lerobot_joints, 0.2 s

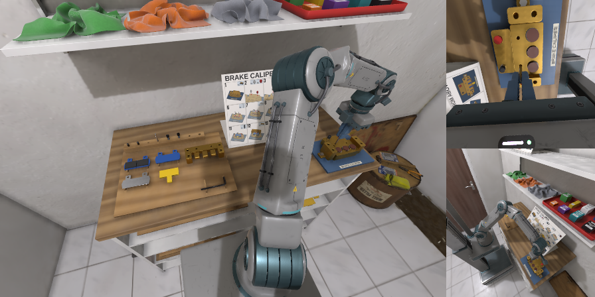R joints 20 41 -55 88 35 69 9, 377 -449 108, -1 0 -100, -100 -1 1, 4. Torso joints 462. Base. Head -15 49. Camera -1 129 611, 64 -17 -75, -26 -96 0
{"j1.pos": 19.6, "j2.pos": 41.0, "j3.pos": -55.0, "j4.pos": 88.0, "j5.pos": 34.6, "j6.pos": 69.4, "j7.pos": 9.3, "grip.pos": 4, "t1.pos": 461.7, "forward.pos": 0.0, "left.pos": 0.0, "turn_left.pos": 0.0, "pan.pos": -15.2, "tilt.pos": 48.6}

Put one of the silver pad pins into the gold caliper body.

{"j1.pos": 19.5, "j2.pos": 41.1, "j3.pos": -55.0, "j4.pos": 88.0, "j5.pos": 34.7, "j6.pos": 69.3, "j7.pos": 9.8, "grip.pos": 0, "t1.pos": 461.6, "forward.pos": 0.1, "left.pos": 0.1, "turn_left.pos": 0.0, "pan.pos": -15.1, "tilt.pos": 48.6}
